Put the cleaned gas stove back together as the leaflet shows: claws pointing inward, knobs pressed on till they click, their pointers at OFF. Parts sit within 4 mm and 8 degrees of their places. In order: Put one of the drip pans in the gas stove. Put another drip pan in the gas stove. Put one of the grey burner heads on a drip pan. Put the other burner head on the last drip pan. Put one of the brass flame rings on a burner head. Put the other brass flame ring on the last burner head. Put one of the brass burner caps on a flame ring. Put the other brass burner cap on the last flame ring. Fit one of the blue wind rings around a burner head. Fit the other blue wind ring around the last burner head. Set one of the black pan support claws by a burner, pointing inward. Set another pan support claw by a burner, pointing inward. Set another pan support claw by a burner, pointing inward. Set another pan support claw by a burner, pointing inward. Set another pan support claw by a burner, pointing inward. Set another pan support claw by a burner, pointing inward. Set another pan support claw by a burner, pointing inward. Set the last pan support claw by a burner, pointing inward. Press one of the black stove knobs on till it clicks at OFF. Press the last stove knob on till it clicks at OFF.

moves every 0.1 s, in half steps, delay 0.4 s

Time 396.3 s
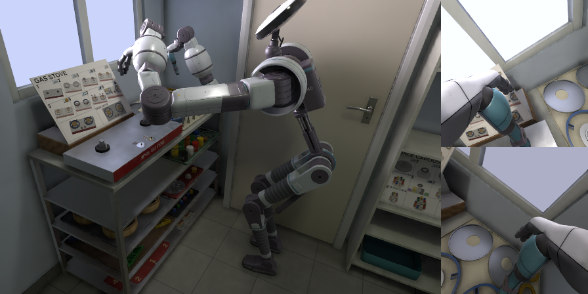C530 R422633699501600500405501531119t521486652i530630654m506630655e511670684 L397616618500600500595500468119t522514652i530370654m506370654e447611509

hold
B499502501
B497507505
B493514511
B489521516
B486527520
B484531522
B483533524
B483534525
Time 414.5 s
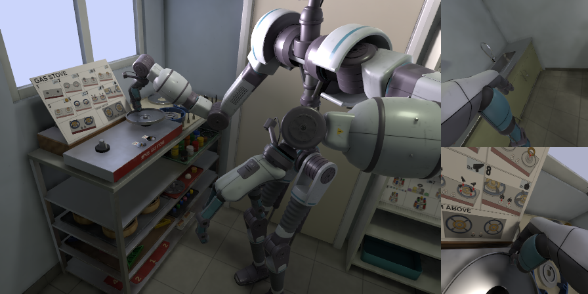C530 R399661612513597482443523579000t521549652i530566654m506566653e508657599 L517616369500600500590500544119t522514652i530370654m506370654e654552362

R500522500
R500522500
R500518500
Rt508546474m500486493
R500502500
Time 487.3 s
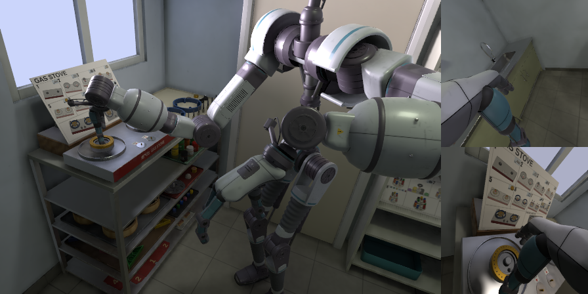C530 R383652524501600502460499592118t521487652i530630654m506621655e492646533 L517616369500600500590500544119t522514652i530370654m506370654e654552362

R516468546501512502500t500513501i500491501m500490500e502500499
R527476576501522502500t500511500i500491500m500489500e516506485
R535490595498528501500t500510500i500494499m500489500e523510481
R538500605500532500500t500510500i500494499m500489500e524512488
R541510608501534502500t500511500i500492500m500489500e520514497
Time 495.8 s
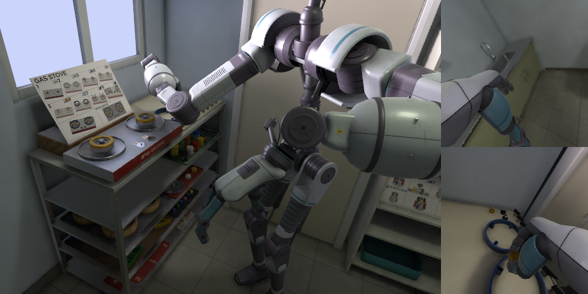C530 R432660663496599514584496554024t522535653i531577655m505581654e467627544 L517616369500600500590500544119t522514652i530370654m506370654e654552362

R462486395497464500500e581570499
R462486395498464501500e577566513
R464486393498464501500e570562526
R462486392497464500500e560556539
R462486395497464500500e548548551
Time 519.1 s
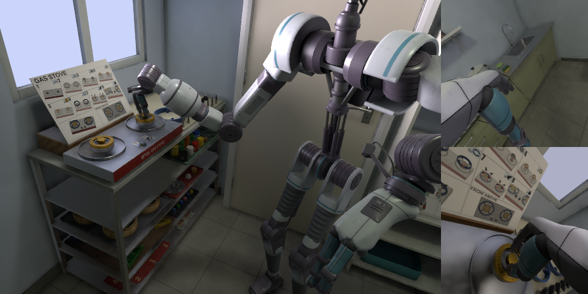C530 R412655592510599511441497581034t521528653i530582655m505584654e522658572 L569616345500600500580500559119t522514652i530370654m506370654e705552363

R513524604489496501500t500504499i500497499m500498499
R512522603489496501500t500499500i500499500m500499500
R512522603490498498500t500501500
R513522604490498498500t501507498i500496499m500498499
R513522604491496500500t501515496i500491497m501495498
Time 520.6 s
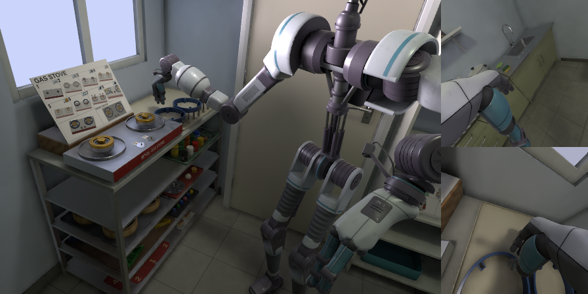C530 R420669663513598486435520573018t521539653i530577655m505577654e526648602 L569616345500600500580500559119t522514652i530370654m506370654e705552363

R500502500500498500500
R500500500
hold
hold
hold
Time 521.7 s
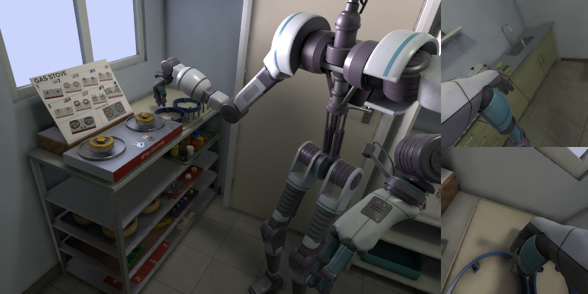C530 R420674666513598486434519573018t521539653i530577655m505577654e526648602 L569616345500600500580500559119t522514652i530370654m506370654e705552363

Rt500504500i500495500m500496500
R500504500t500504500i500495500m500496500
Rt500504500i500499500m500496500
Rt500504500m500496500
Rt500499500m500495500
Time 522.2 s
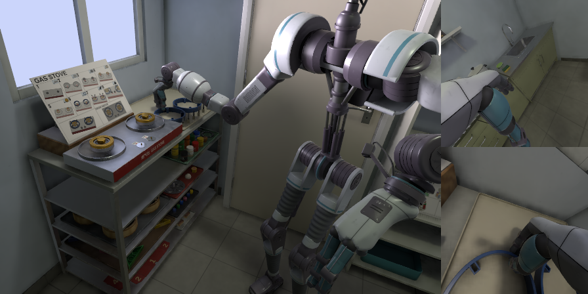C530 R420681666513598485434520573010t521543653i530573655m505574654e527649601 L569616345500600500580500559119t522514652i530370654m506370654e705552363

Rt501509497i500491498m501498499
Rt503528488i499479491m501492495
Rt506545476i499470485m501487492
Rt507548472i499468482m501485491
Rt508548473i500468483m501485492
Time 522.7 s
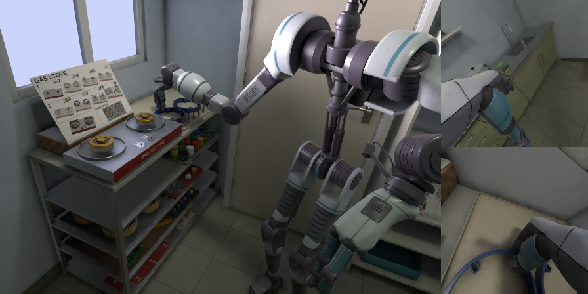C530 R420681666513598486434520573004t521546654i530571655m505570655e527649601 L569616345500600500580500559119t522514652i530370654m506370654e705552363

R500496500
R500486500500500500500
R500472500
R500452500
R500436500499500498500
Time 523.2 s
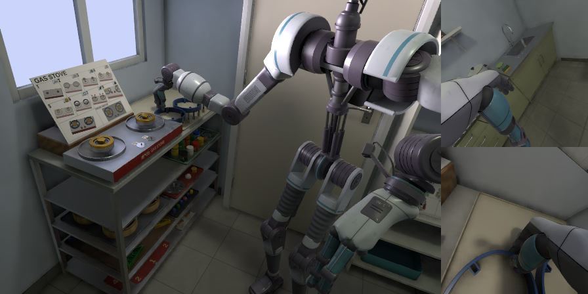C530 R420681666513598486434519573000t521548652i530568654m506568653e528649601 L569616345500600500580500559119t522514652i530370654m506370654e705552363

R498420492
R493412483498500496500
R485410463495500496500
R477414440
R468424420495500496500e460482492
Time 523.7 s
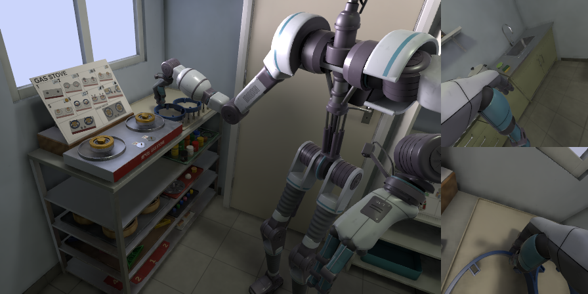C530 R420673666512598487434518573000t521547653i529568654m506568653e527648602 L569616345500600500580500559119t522514652i530370654m506370654e705552363

R464440408e460484485
R461454403494500494500
R459462399
R459476395495500496500
R459486395495500496500
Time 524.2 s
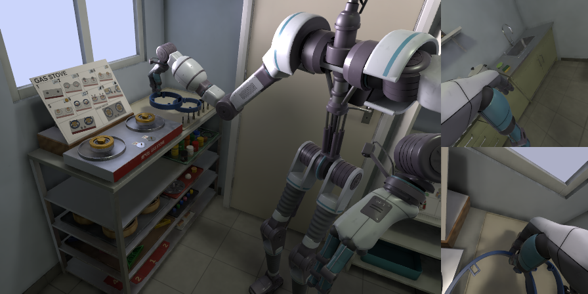C530 R416651654513598485434520573000t521547653i529568654m506568653e519644602 L569616345500600500580500559119t522514652i530370654m506370654e705552363

R460500396495500496500
R463520402494500497500
R472544422494500497500
R480558450
R489554474
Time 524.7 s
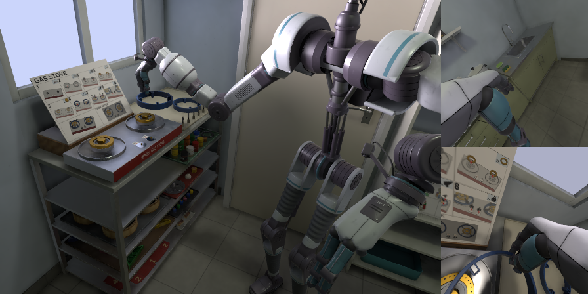C530 R405643627516597483435523572000t521547653i529568654m506568653e509642593 L569616345500600500580500559119t522514652i530370654m506370654e705552363

R497538490
R502518499497500499500
R503508501
R500500500
hold
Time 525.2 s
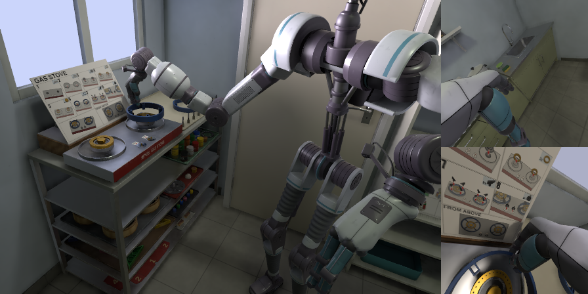C530 R399654609518597481435526572000t521547653i529568654m506568653e507645583 L569616345500600500580500559119t522514652i530370654m506370654e705552363

hold
hold
R501498502498500496500
hold
hold
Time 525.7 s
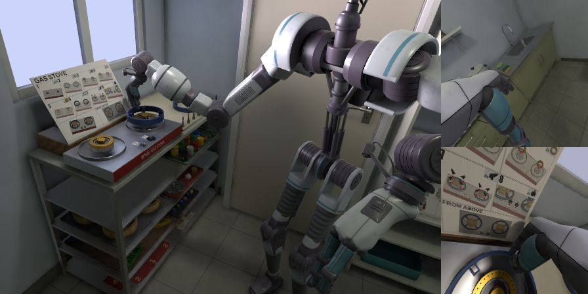C530 R399657609518597481435526572000t521547653i529568654m506568653e508646583 L569616345500600500580500559119t522514652i530370654m506370654e705552363

hold
R502506499501500502500
R502514499505502504500
R502522499505502504500
R500522500
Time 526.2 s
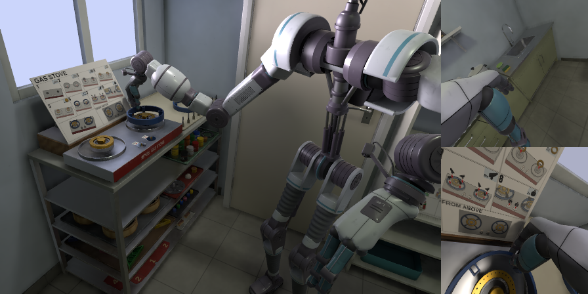C530 R399657609519596481436527572000t521547653i529568654m506568653e508646583 L569616345500600500580500559119t522514652i530370654m506370654e705552363

R500524500
R500520500
R500510500
hold
hold
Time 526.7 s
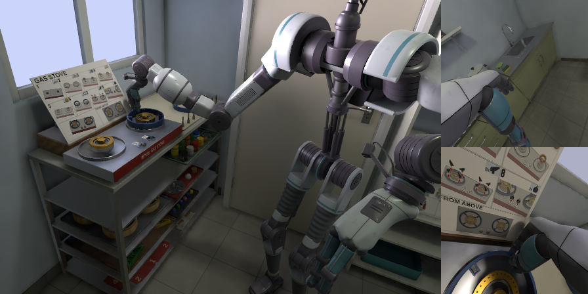C530 R399662609515597484435522573000t521547653i529568654m506568653e511648582 L569616345500600500580500559119t522514652i530370654m506370654e705552363

hold
R500502500500500500500t505538482i499476489m501489495
Rt501514496i500492497m500496499
R500500500t500499500i499500500m500501500
Ri498501500
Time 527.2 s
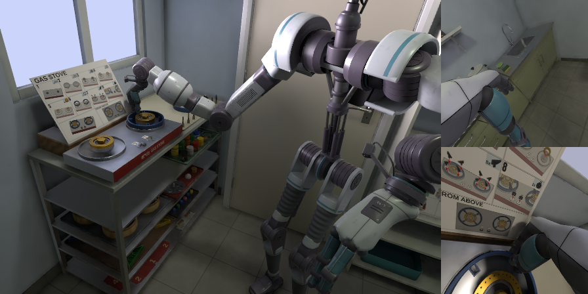C530 R399664609515597484435522573000t521547653i529568654m506568653e512649582 L569616345500600500580500559119t522514652i530370654m506370654e705552363

Rt500500499i499501500m500501500
Ri500502500m500501500
Rt500499499i500504500m500503500
R500496500t500494499i500509500m500507500
R500482500t500494500i500508500
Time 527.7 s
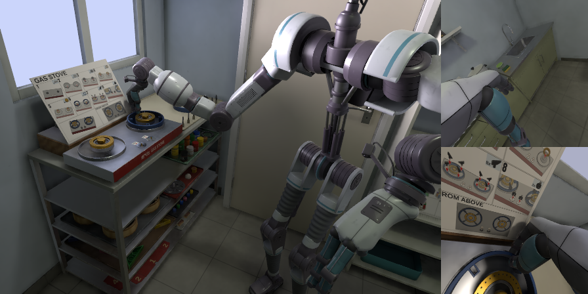C530 R399664609515598484435522573004t521544653i529568654m506569654e512649582 L569616345500600500580500559119t522514652i530370654m506370654e705552363

R501468506t500497501i500503501m500503501
R509462520t500499501i500501501m500502501
R519468544500498500500
R530482573500496500500
R537496594500494500500
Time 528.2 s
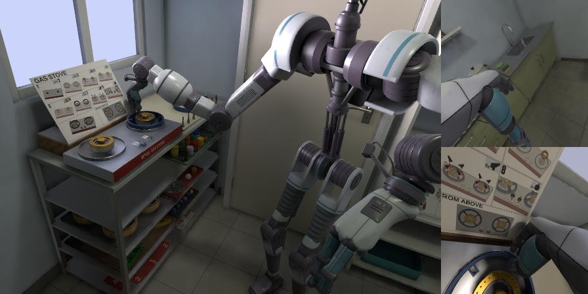C530 R399662609515598484435522573017t521539653i529577654m505576654e511649582 L569616345500600500580500559119t522514652i530370654m506370654e705552363

R539506602500494500500
R540512604500494500500
R541512603500492500500e536496554
R541512603501492502500e537494553
R541512603501494502500
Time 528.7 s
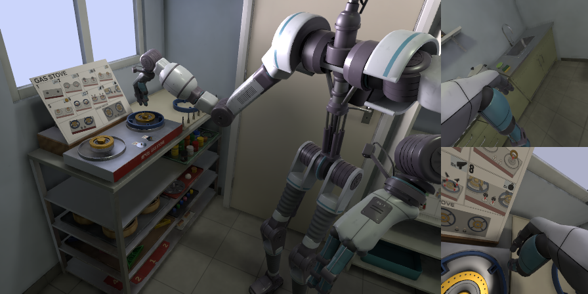C530 R405657626515598484433522571018t521538653i529577655m505577655e514647590 L569616345500600500580500559119t522514652i530370654m506370654e705552363

R541512603503494501500
R541514603503494501500
R541514601501494502500
R540512604501494502500
R541512603503492501500
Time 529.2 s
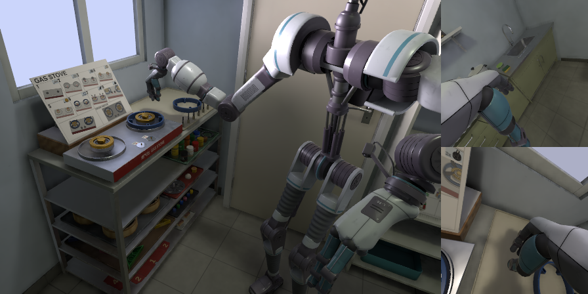C530 R416660654516598485428522566018t521538653i529577655m505577655e522646603 L569616345500600500580500559119t522514652i530370654m506370654e705552363

R541514603503492501500
R541514601501494502500
R541516601501494502500
R537522594503494501500
R531528579503496501500
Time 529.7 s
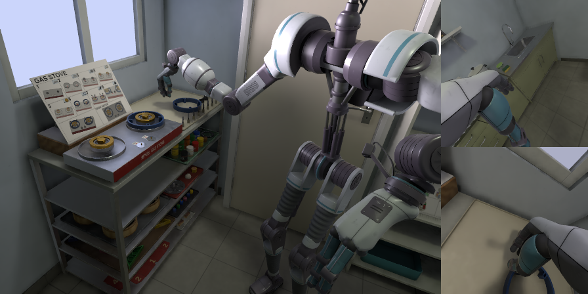C530 R427663681516598487424521562018t521538653i529577655m505577655e529641614 L569616345500600500580500559119t522514652i530370654m506370654e705552363

R522532558502496499500
R514528534
R506522515
R502512504
R500504500
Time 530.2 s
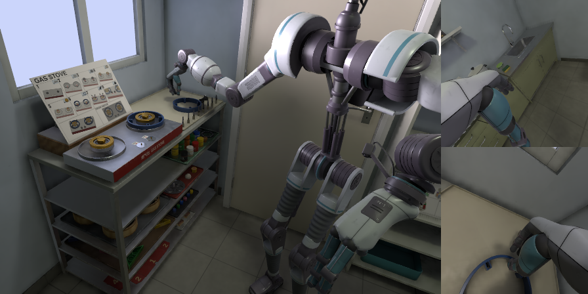C530 R437669705516598488421520558018t521538653i529577655m505577655e532634625 L569616345500600500580500559119t522514652i530370654m506370654e705552363

R500502500501500502500
hold
hold
hold
hold
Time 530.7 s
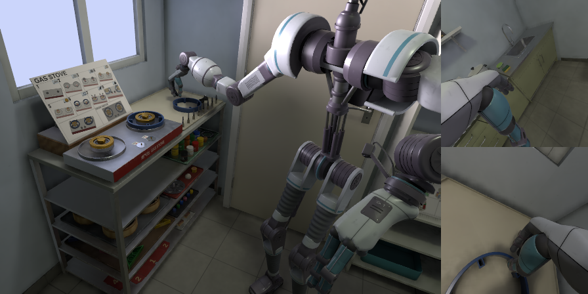C530 R438673708516598488420520557018t521538653i529577655m505577655e532633626 L569616345500600500580500559119t522514652i530370654m506370654e705552363

R499514498
R496528497
R499532498502502499500
R500528500t500503500i500497500m500498500
R500524500500500500500t500506500i500494500m500495500
R500518500i500493500m500495500
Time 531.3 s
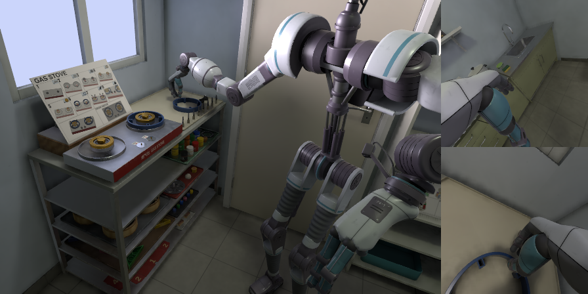C530 R438675708516598488420520557018t521538653i529577655m505577655e533633626 L569616345500600500580500559119t522514652i530370654m506370654e705552363

Rt500505500i500493500m500494500
Rt500505500i500493500m500494500
R500500500t500505500i500498499m500494500
Rt500501499i500495498m500499499
Rt502520493i500484494m501494497
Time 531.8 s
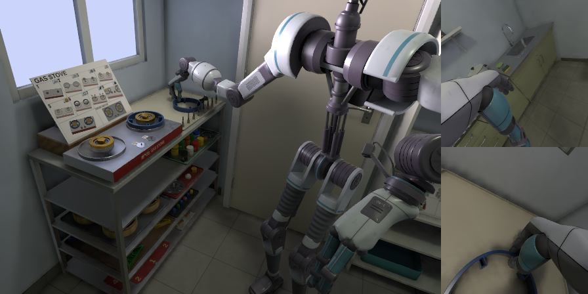C530 R438681708516598489421520558008t521544653i529571655m505572655e533635625 L569616345500600500580500559119t522514652i530370654m506370654e705552363

Rt505538482i499472488m501488493
Rt508550472i498465481m501484491
hold
Rt507550472i498465481m502485492
hold
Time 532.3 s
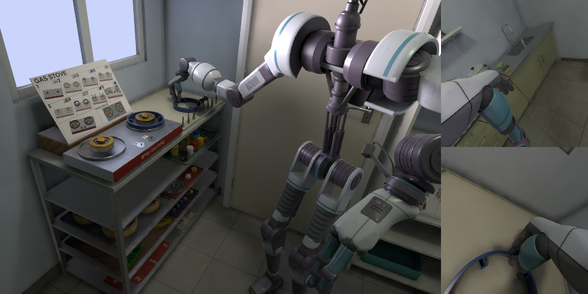C530 R438681708516598489421519558001t522546653i530567655m506568654e533635625 L569616345500600500580500559119t522514652i530370654m506370654e705552363

R500498500
R500486500
R500468500
R500446500
R499428498
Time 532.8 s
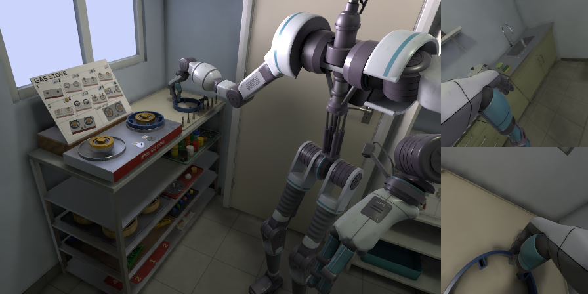C530 R438681708515598489421519558000t522547653i530567655m506567653e533635624 L569616345500600500580500559119t522514652i530370654m506370654e705552363

R496412488499494498500
R491406475498488496500
R484410449498484496500
R475418427498480496500
R470436410498476496500t508550471
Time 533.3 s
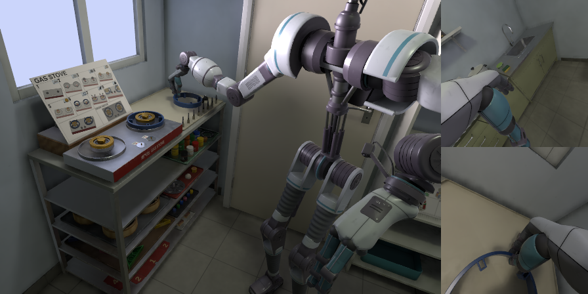C530 R437670708515598489420518558000t521547653i530566655m506567654e533634626 L569616345500600500580500559119t522514652i530370654m506370654e705552363

R466448398496476497500
R466462394495476496500
R464470390495476496500
R464480390497476495500
R463484388496476497500
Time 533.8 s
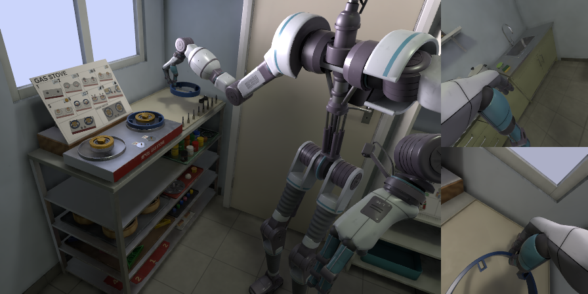C530 R433651694517598493413519545000t521547653i530566655m506567654e531632626 L569616345500600500580500559119t522514652i530370654m506370654e705552363

R463488388496476497500
R462490387496476497500
R462492387498478496500
R462496387498478496500
R462496387498476496500
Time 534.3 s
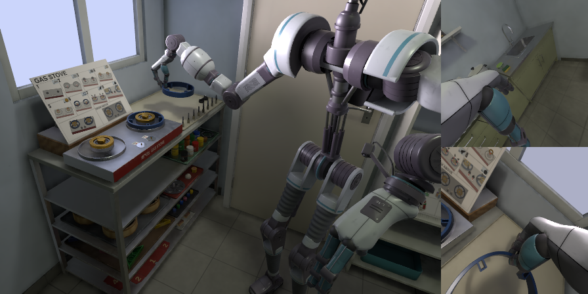C530 R423643663520598496405520523000t521547653i530566655m506567654e528635621 L569616345500600500580500559119t522514652i530370654m506370654e705552363

R463496388498476496500
R463496388498476496500
R462496387498476496500e460498467
R462494387498476496500
R462494387498476496500
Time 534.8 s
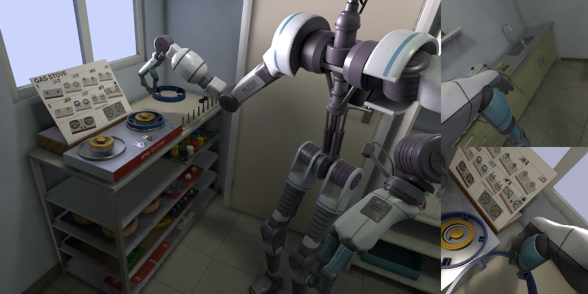C530 R413642633521598501402521502000t521547653i530566655m506567654e523637615 L569616345500600500580500559119t522514652i530370654m506370654e705552363

R463496388498476496500
R463496388498478496500
R463494388499478498500t509550471m500486493
R463494388499476498500
R463496388499476498500
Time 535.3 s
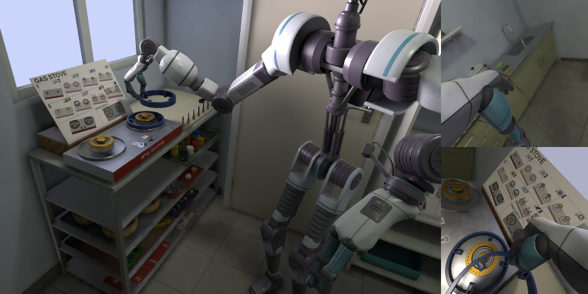C530 R403641604523597506405523481000t521547653i530566655m506567654e513637607 L569616345500600500580500559119t522514652i530370654m506370654e705552363

R463496388499476498500
R463496388499476498500e449486443
R465496387499478498500
R465496387501478497500
R465494387501476497500
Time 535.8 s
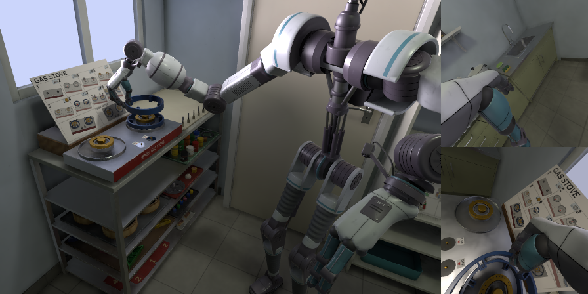C530 R393640575522597511411524461000t521547653i530566655m504566653e502634598 L569616345500600500580500559119t522514652i530370654m506370654e705552363

R465496387499476498500
R465502389499478498500
R464508390502478499500
R465514389502476499500
R466522391502476499500
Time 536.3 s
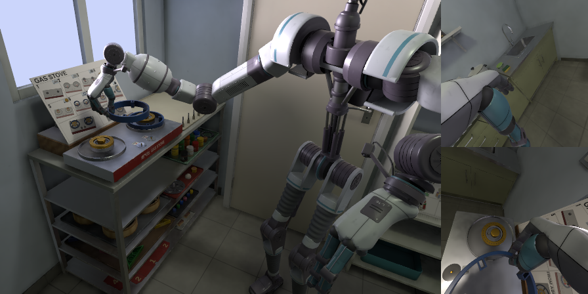C530 R384640546521597515422526443000t521547653i530566655m504566653e489629583 L569616345500600500580500559119t522514652i530370654m506370654e705552363

R467534397500478500500
R473550417500480500500
R481558440502484499500
R490552469502490499500
R496536488
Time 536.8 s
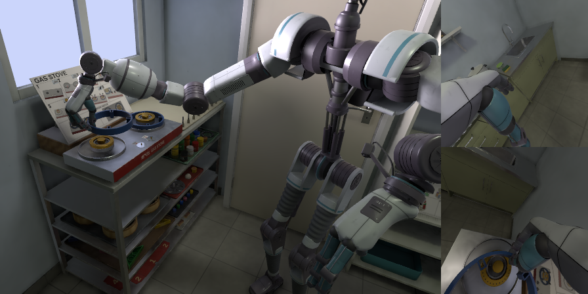C530 R374644517518596520436527428000t521547653i530566655m504566653e478622565 L569616345500600500580500559119t522514652i530370654m506370654e705552363

R501520497500498500500
R502508499
R502502499t509550470i498465480m503488494
hold
R500500500
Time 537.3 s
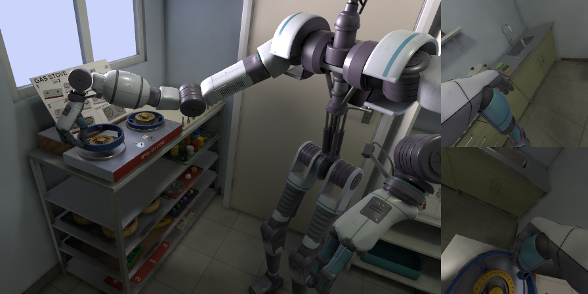C530 R370656506516596522443527422000t521547653i530566655m504566653e476620554 L569616345500600500580500559119t522514652i530370654m506370654e705552363

hold
hold
hold
R502498499504500498500
hold
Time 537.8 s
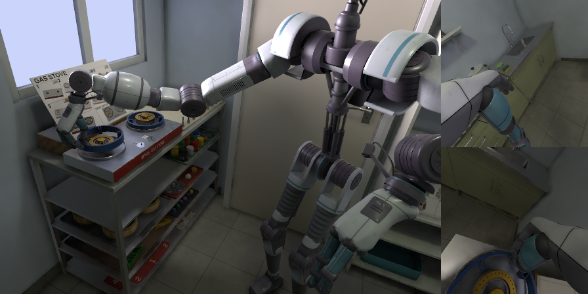C530 R370657506516596522444527422000t522547653i531566655m507567654e476621554 L569616345500600500580500559119t522514652i530370654m506370654e705552363

R501502497499502503500
R502504499497506506500
R503508501498508508500
R500508500498506508500
R500518500
R502524499
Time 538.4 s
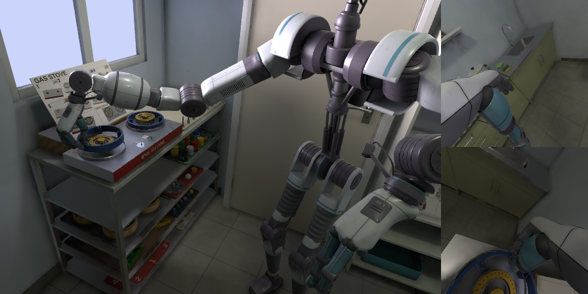C530 R370658506516596522444527422000t522547653i531566655m507567654e476621554 L569616345500600500580500559119t522514652i530370654m506370654e705552363

R501524497
R500520500
hold
R501506502
Rt510550470i497466481m499486493
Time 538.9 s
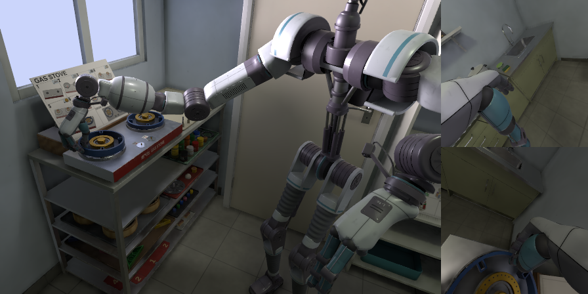C530 R370662506510598518439521424000t522547653i531566655m507567654e480626556 L569616345500600500580500559119t522514652i530370654m506370654e705552363

hold
R501508502502500499500t507540481i498474487m500489495
R501504502t502515495i499491496m502497498
R501500502t501500500i501500500m502501500
R498500501t500500499i501501500
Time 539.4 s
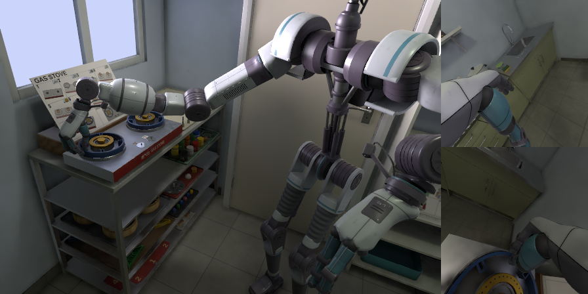C530 R370664505510598518439520424000t522547653i531566655m507567654e480626556 L569616345500600500580500559119t522514652i530370654m506370654e705552363

Rt500500499m501501500
Rt500501499i500502500m500502500
Rt500500499i500504500m500504500
Rt500496500i499509500m500507501
Rt500495500i499510500m499507501
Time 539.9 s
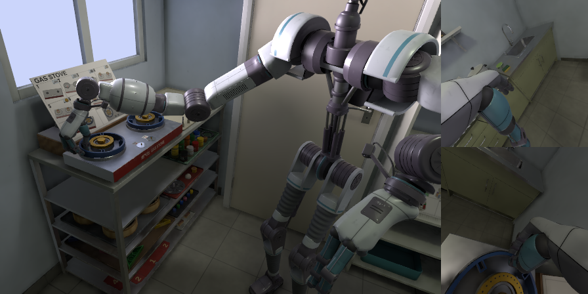C530 R371664505511598518439520424004t521543654i531566655m507568654e481627556 L569616345500600500580500559119t522514652i530370654m506370654e705552363

Ri499506500
Rt500499500
R500494500
R501486502i500501500m500501500e502500495
R503472505
